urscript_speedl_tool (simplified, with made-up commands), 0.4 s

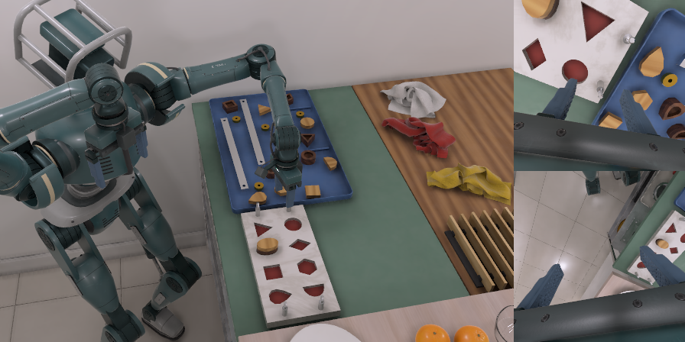R -283 797 874, 0 100 0, 61 0 79, 110. L 83 1131 1120, 0 100 -1, -39 1 92, 62. Base. Camera 1239, 0 68 73, 100 0 0

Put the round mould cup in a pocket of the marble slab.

right: speedl(in_tool([0.000, 0.000, 0.000, 0.00, 0.00, 0.00]), a=5)
right: rq_move(0)
left: speedl(in_tool([-0.187, 0.202, 0.001, 0.00, -0.01, -0.22]), a=5)
left: rq_move(110)
set_base([0.000, 0.000, 0.000])
